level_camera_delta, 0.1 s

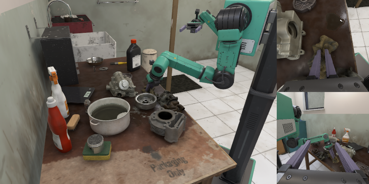R 296 218 1132, -48 7 -87, -87 5 49, 80. L 58 516 954, -20 84 50, 93 0 38, 11. Camera 539, 0 49 87, 100 1 0

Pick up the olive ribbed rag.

R500500500 L500486500500500500495
